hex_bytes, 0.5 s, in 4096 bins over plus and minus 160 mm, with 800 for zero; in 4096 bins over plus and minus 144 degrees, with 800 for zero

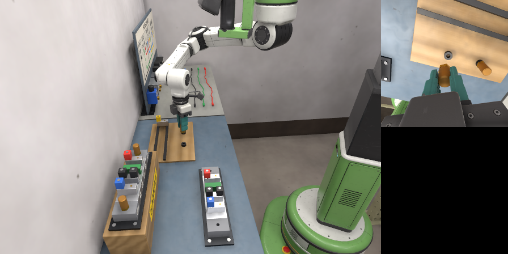R -65 588 869, -1 100 -1, -48 0 88, 22. Base. Camera 1576, -3 56 83, 100 5 0

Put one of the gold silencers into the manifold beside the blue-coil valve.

95E2777347FF7FA79DFF3800800800
